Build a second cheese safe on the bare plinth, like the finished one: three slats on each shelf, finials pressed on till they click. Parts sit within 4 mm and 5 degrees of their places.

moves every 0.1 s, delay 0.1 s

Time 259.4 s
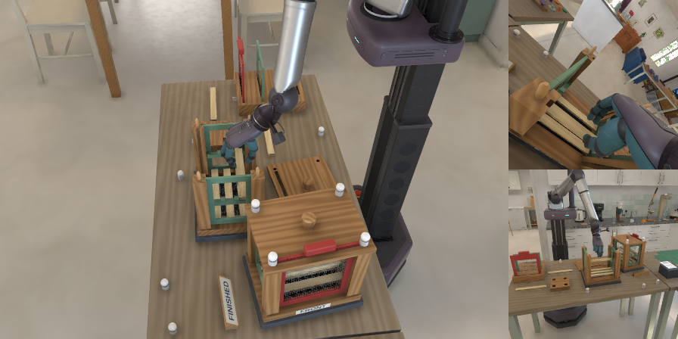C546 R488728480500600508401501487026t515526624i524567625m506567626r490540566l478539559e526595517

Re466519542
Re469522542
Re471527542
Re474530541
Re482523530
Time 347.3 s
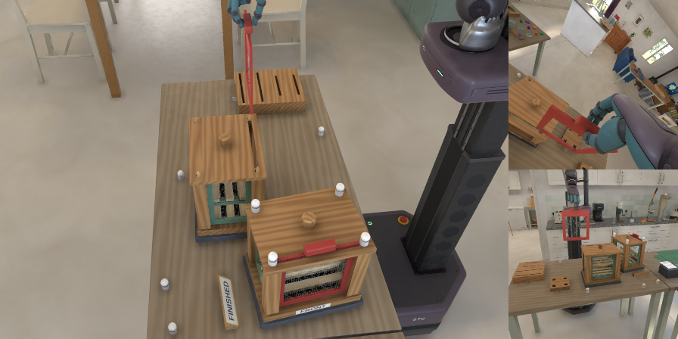C546 R494642513500600503400500490017t515530624i523562625m506562626r490541561l479540555e600553533

R507493434
R507499439
R506505446
R505510456
R504513467
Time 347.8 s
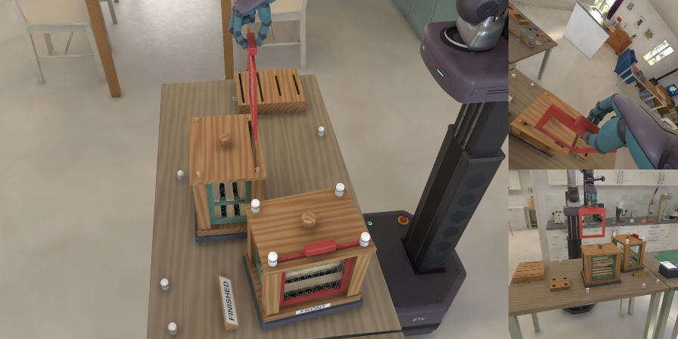C546 R496641486500600504400500490017t515530624i523562625m506562626r490541561l479540555e597553521

R503514479
R502514489
R502510497
R502506500
R502503501
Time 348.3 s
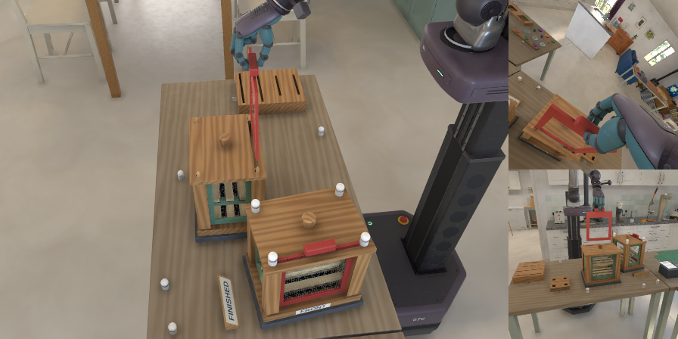C546 R497647478500600504400500490017t515530624i523562625m506562626r490541561l479540555e595555517

R501501501501500500500
hold
hold
hold
hold
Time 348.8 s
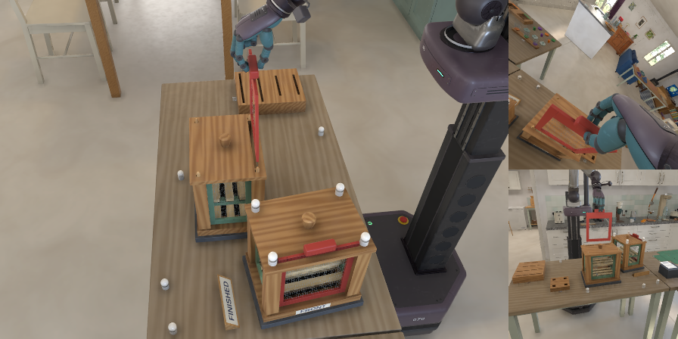C546 R497648478500600505400500490017t515530624i523562625m506562626r490541561l479540555e595555517

hold
R501499503
R501500504
hold
hold
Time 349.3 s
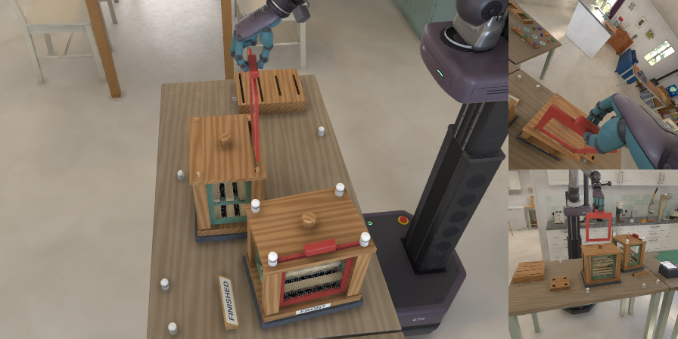C546 R497648478500600505400500490017t515530624i523562625m506562626r490541561l479540555e595555517

hold
hold
Rt501509498i500497499m499494497
R501500500t501513496i500494498m499492496r500501498l500501498
R501502499501499501500t501514496r500501497
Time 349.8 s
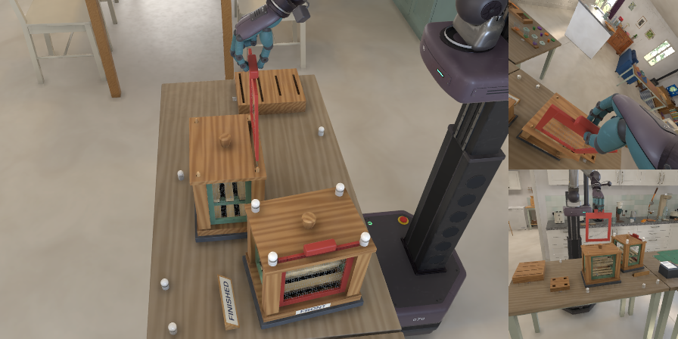C546 R497648479500600505400500490016t515531624i523562625m506561625r490541561l479540555e595555517

R500504499502499501500m500492497
R500505499i499495499r500501497l500501498
R500506499502499500500
R501506500
R501505500
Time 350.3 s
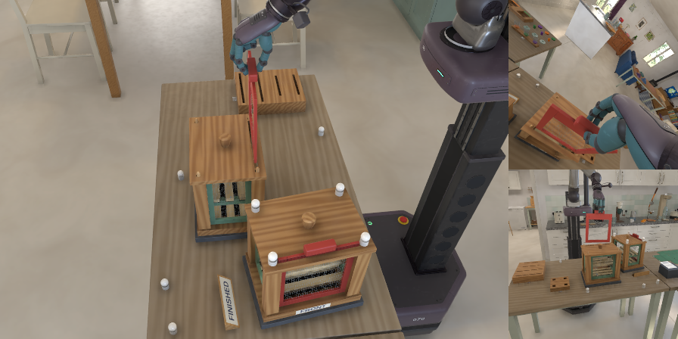C546 R496650478499600508401500489015t515531624i524562625m506561625r490543557l478542552e593556515

R501503501
hold
R501500502
hold
hold
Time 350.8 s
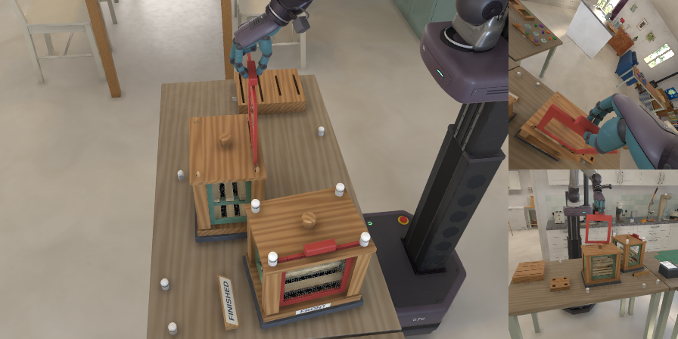C546 R496652477499600508401500489015t515531624i524562625m506561625r490543556l478542552e593556515

R502500501
R502500501500499500500
R503500501
hold
R502500501500499500500
R502501501
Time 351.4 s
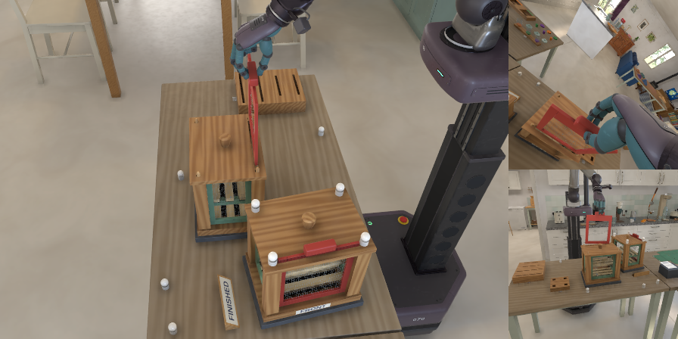C546 R496652477499600508401500488015t515531624i524562625m506561625r490543556l478542552e593556515

R501502501
R501503501
R501504501
R502504501
R502503502
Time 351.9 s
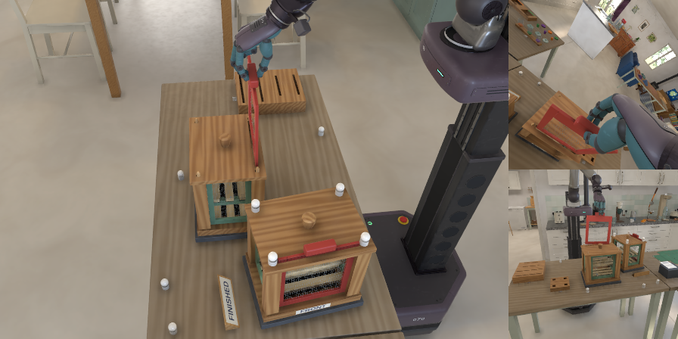C546 R496654477499600508401500487015t515531624i524562625m506561625r490543556l478542552e592557514

hold
hold
R501499501
hold
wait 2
R501499499
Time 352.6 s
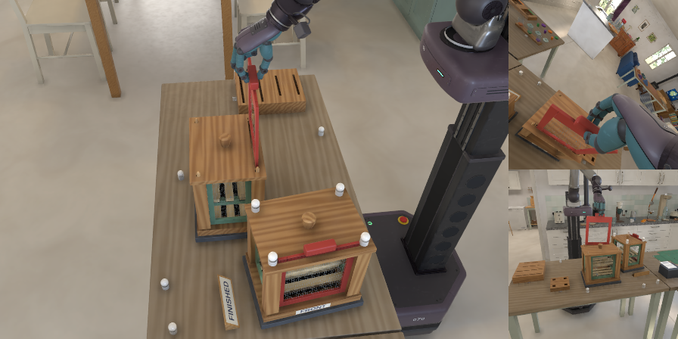C546 R497655477499600508401500487015t515531624i524562625m506561625r490543556l478542552e592557514

R501501498
R501501497
R501502498
R501502499
R501504501
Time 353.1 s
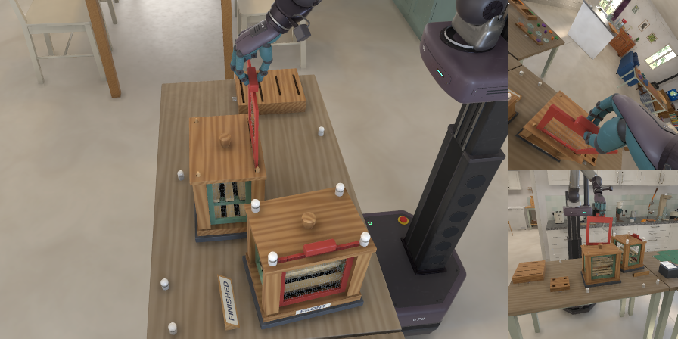C546 R496656476499600508401500487015t515531624i524562625m506561625r490543556l478542552e591557513

R501505502
R501506502
R501505501
hold
hold
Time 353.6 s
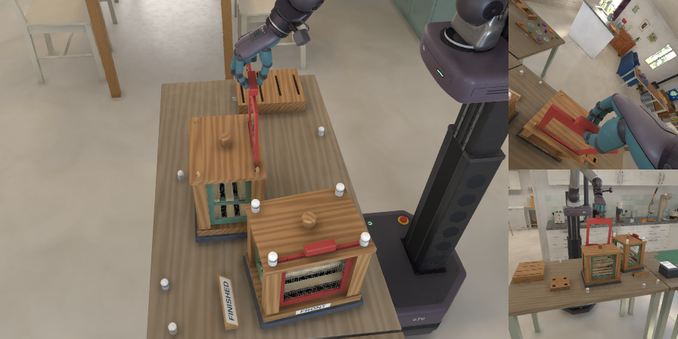C546 R496658476499600508401500487015t515531624i524562625m506561625r490543556l478542552e590558512

hold
R501499503499500500500
R501500505498500500500
R501500507497500500500
R501501508497500500500
R501501508497500500500
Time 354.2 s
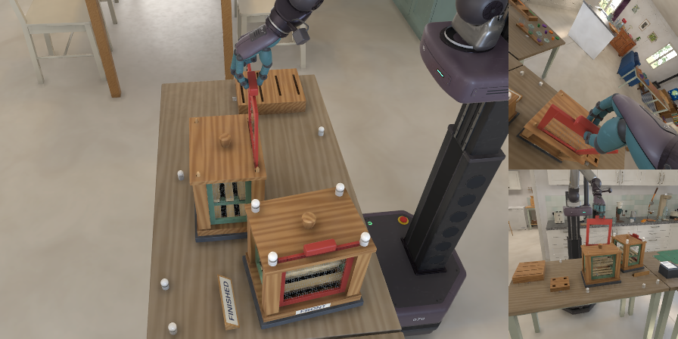C546 R496659477499600505401500487015t515531624i524562625m506561625r490543556l478542552e590558514

R501502507497500500500
R500502508497500500500
R500502508496500500500
R501502507
hold
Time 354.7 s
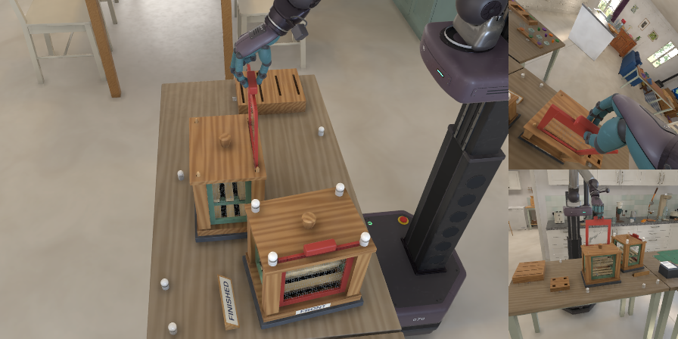C546 R496660480500600501401500487015t515531624i524562625m506561625r490543556l478542552e590558517

R501499502
hold
hold
R502509502
R503520503500501501500
R503535503t500513496l500500499
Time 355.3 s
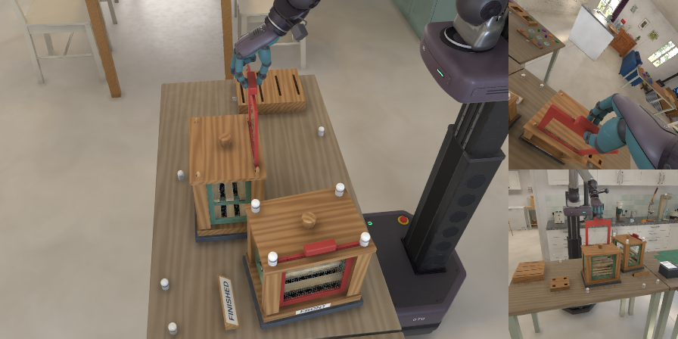C546 R496663481499600501401499488015t515531624i524562625m506561625r490543556l478542552e589559516

R502543501
R502550501
R501552501
R502553501
R502552501
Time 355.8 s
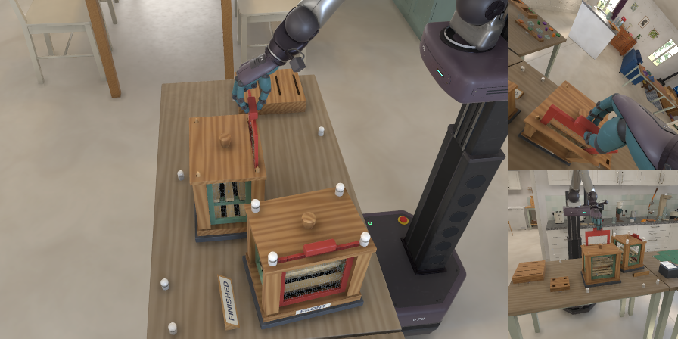C546 R496685481499600500401499488015t515531624i524562625m506561625r490543556l478542551e581567502

R502549501
R501543501
R501533502
R501523502
R501515502e497516483
